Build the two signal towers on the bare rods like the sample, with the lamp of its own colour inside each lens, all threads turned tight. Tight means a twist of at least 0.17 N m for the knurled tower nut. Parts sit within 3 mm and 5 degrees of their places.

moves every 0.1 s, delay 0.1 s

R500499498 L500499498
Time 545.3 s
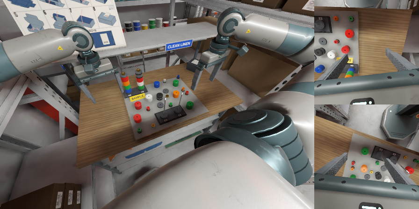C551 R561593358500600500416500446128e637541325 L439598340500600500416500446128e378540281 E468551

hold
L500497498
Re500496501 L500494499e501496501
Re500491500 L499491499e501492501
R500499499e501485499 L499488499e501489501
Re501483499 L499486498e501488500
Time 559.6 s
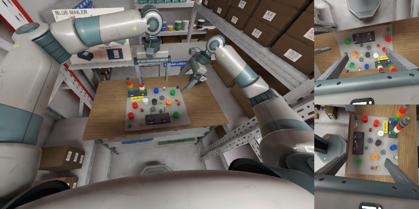C554 R539617372458591499497500600128e621591317 L496597356500600500400500490128e415538332 E495554

hold
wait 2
R500504503500501501460 L495506501499495500460
R501510509500504501460 L491514504498489499460
R503520519500507503460 L484526508497478499460
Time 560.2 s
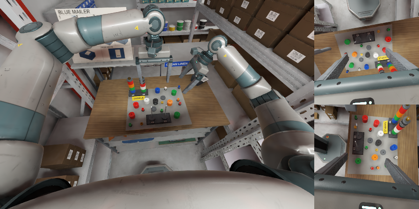C554 R539617372457590499498500600117e621592317 L497597357500600500401500490114e416538332 E495554

R504528528501511505460 L479535511496468498478
R506536536501515507468 L476541513494458497500
R507540541502519508500 L475544514493452496500
R508541542502521508500 L476543514494450495500
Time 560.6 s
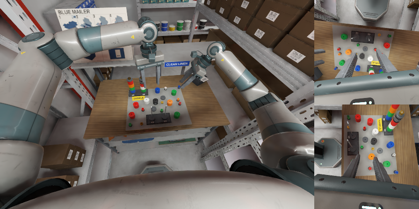C554 R541627382452588505511500599045e621597314 L490610361504600494412500453066e408548331 E495554

R508540541503522508500 L477542514495449495500
R508537540504522508500 L478540515496449494500
R507536539504522508500 L479538515496448493500
R507535538505522508500 L480537515497448492500
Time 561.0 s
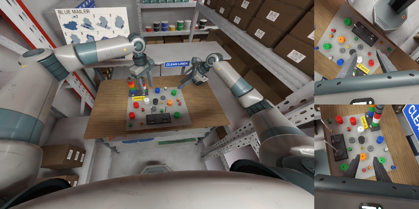C554 R544640396447583519535500594045e619605310 L483624366514599493453500412066e399559327 E495554

R508535538505522508500 L480537516499448491500
R508534537506522508500 L479537517500448491500
R508534537506522508500 L479537517501448491500
R509534538507522507500 L478538518502448492500e475526480
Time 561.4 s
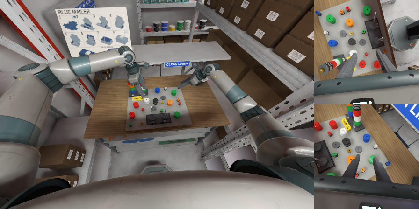C554 R547652409446576536556500583045e616612306 L476636372525597503511500401066e389569320 E495554

R510534539507522507500 L477539519504449492500
R510535539508522506500e471526496 L475540520505449493500
R511536540508522506500 L473542521506449493500
R511539542508522505500 L471543521506451494500
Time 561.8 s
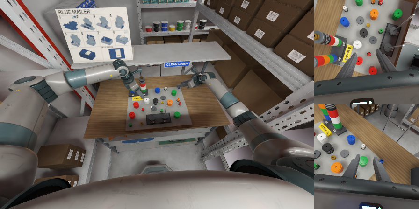C554 R550664422452569554575500567045e608620304 L469650379526594522564500423066e382578314 E495554

R513540543508522505500 L471542520506455495500
R512540542508520504500 L476535516505464497500
R512537539507518503500 L481527512504474498500
R509529531506513502500 L489516507
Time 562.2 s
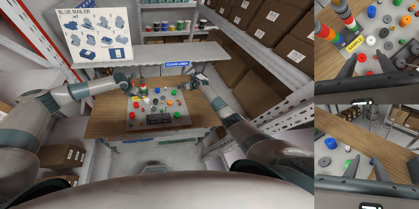C554 R554676435461562568587500550045e599624306 L461662385517592536591500459066e382587310 E495554

R506521521504509501500 L494507503502493500500
R503510512
R502504505
hold
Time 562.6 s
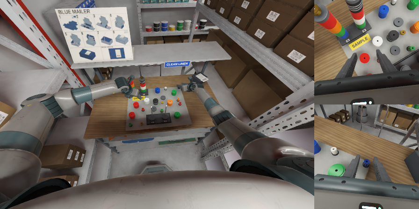C554 R556685444468558575592500539045e590625310 L458666387513591540596500471066e383590309 E495554

hold
R499498499500501500500
hold
hold
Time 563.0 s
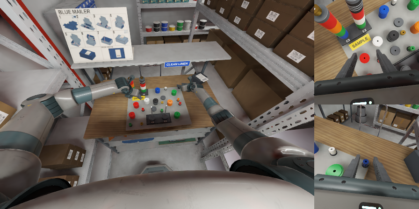C554 R556685445469557576592500538045e588624311 L458666387512591541596500471066e382590309 E495554

R500498498
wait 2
L500499498
R499496497 L500498498
hold
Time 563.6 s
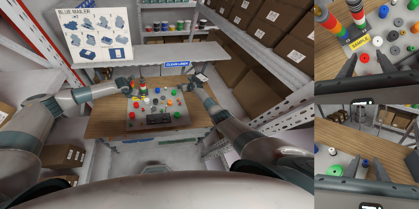C554 R556685445469558576593500538045e589625311 L458666387512591541596500471066e382590309 E495554

L500498498
hold
R500498498
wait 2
R500503498
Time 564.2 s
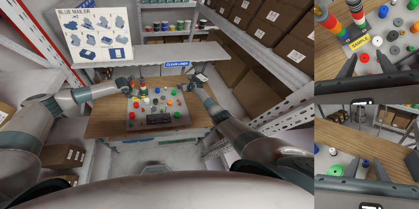C554 R556685444469558576593500538045e589625311 L458666386512591541596500471066e382590309 E495554

R499508499
R499514499
R499516499
R500515498
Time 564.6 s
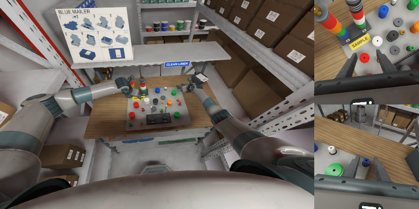C554 R556689444469557576593500538045e587624312 L458666386512591541596500471066e382590309 E495554

R500511498
hold
hold
hold
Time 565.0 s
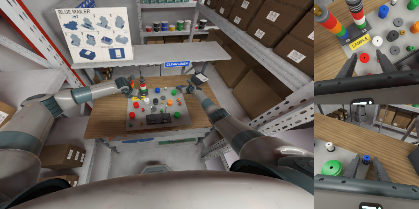C554 R556692445469557576593500538045e585624313 L458666386512591541596500471066e382590309 E495554

hold
R499498498500500500471
hold
hold
hold
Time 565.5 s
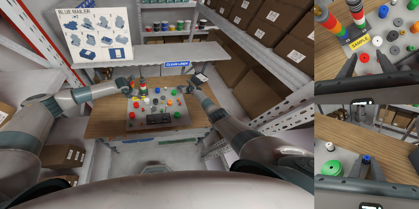C554 R556692445469557576593500538021e585624313 L458666386512591541596500471066e382590309 E495554

hold
R500498497500500500495
R500497497
R499491496
R497483494
R491473487501499500500
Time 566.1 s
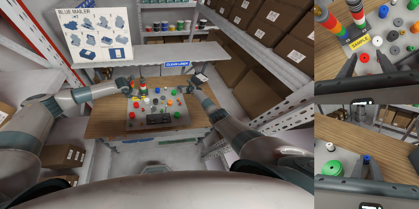C554 R556691444469558576593500538021e586624312 L458666386512591540596500471066e382590309 E495554

R484464478501497500500
R477459467501496500500
R471458458500494500500
R467460453500494500500
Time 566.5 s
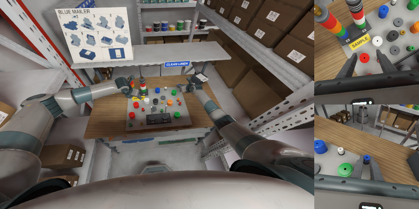C554 R551681437467557575591499540021e592628305 L458666386512591540596500471066e382590309 E495554

R465462450500492501500
R463464449500492501500
R463466448500491501500e509511476
R462467448500491500500e507510479
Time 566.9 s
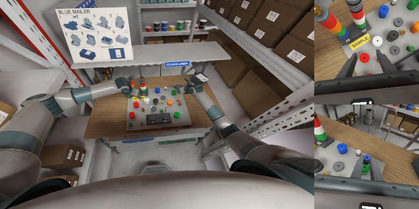C554 R538667419461557572588500548021e599635292 L458666387512591541596500471066e382590309 E495554

R462468448500490500500
R461469447500490500500
R461470447500490500500
R460470446500490501500
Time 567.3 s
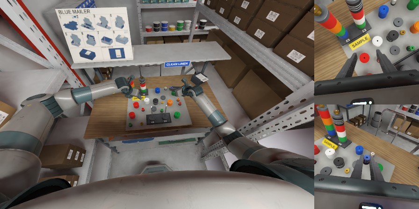C554 R528658404455557568583499556021e601637287 L458666387512591540596500471066e382590309 E495554

R460470446500490501500
R460470446500490501500
R460471446500490500500
R460473445499490500500
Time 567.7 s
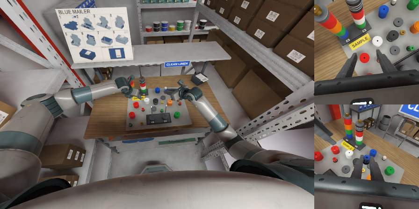C554 R514647385447557563576499565021e602639282 L458666387512591541596500471066e382590309 E495554

R460474445499491500500
R461477444500492500500
R461480444500492500500
R463485447500493500500
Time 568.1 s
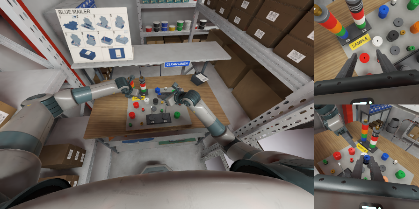C554 R503640369442557558570499571021e599641281 L458666387512591540596500471066e382590309 E495554

R466489452500494500500
R473493461500496501500
R481496471500497501500
R489498483
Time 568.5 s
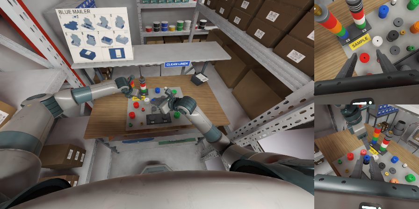C554 R492637353438557554566499575021e592645277 L458666387512591541596500471066e383590309 E495554

hold
R499499497
hold
hold
hold
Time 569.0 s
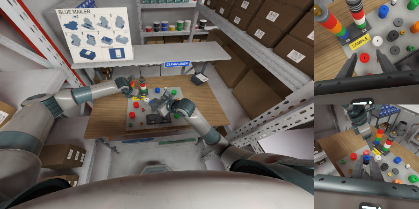C554 R490637351438557554565500576021e591646277 L458666387512591541596500471066e383590309 E495554

hold
hold
R500500500
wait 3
R501505499
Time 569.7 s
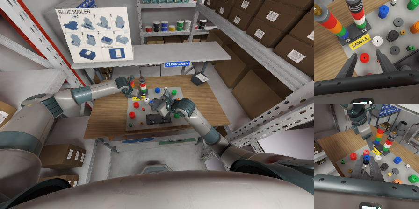C554 R490637352438557554565500576021e591646277 L458666387512591541596500471066e383590309 E495554

R501511499
R501514499
R501512499
R500510499
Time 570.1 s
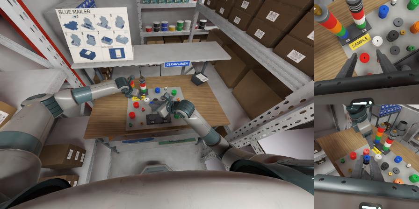C554 R490641352438557554565500576021e592646274 L458666387512591541596500471066e383590309 E495554

R500510499
R500514499
R500520499
R501531498
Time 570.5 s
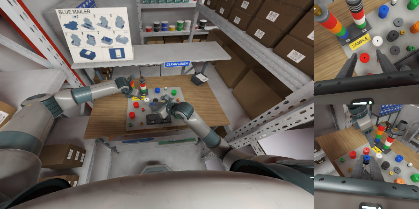C554 R490646352438557554565500576021e593647271 L458666387512591541596500471066e383590309 E495554

R501540498
R501548498
R501552498
R501552499e504502484
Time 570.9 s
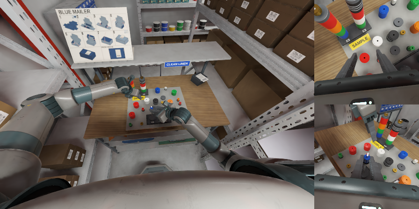C554 R490658352438557554565500576020e594648266 L458666387512591541596500471066e383590309 E495554

R501550499
R501545499
R501540498
R500532499
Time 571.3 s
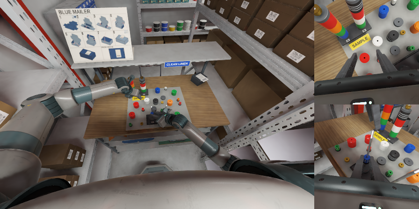C554 R490676352438557553565500576020e595650259 L458666387512591541596500471066e383590309 E495554

R500526499
R500519499
R501512499
R501507499
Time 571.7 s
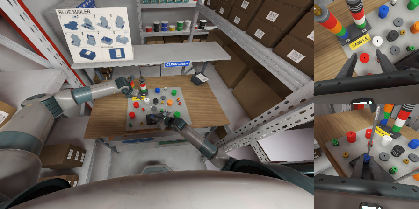C554 R490684352438557554565500576020e594650258 L458666387512591541596500471066e383590309 E495554

R500502499500500500540
R500501499499500499540
R500500499499500499535
R500499499500500500500
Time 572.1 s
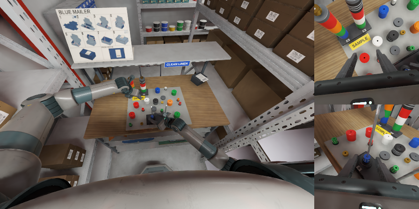C554 R490685352438558553565500576066e594650258 L458666387512591541596500471066e383590309 E495554

R500498499
hold
R502498498 L501499498
R506497495 L504501498499500500500
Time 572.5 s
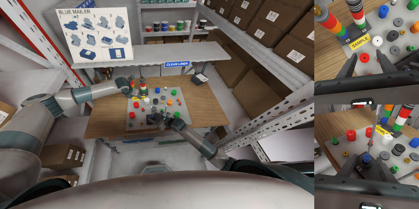C554 R491684352438557553565500576066e594650257 L458666387512591541596500471066e383590309 E495554

R512494490 L509503497499499500500
R522489481500501499500 L517506495497498501500
R533485474499502499500 L524508492496497501500
R543482471497504498500e533489474 L533511490494495502500
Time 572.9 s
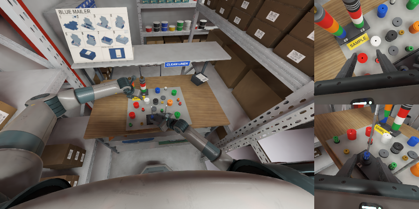C554 R497682347439558554566500575066e600649252 L463668386511592538596500472066e387592311 E495554

R551482474496507496500e534487475 L539514488492494503500
R553482487495509495500 L545517486490492503500
R553484502494511494500 L546518486488491503500
R552486520493512493500 L547519485487491502500
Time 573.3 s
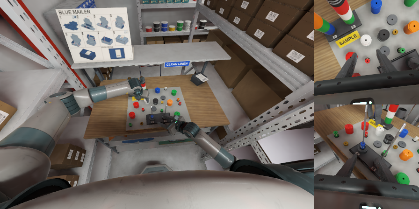C554 R513676342447564556572500569066e610645246 L476673382506596529598500480066e401596318 E495554

R552488534492514492500 L547518485487491502500
R550489545490515492500 L547518484487491502500
R548490550490517492500 L547517484487491502500
R546491553489517493500 L546517485488491501500
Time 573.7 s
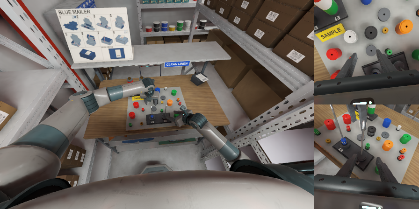C554 R530673355462573556583500556066e611643256 L492680377501599514600500491066e420599322 E495554

R543491553489517493500 L545517485489492500479
R542491555488517494500 L540515487491493500500
R540490555488517494500 L534513489493494500500
R539490555489516495500 L525510491
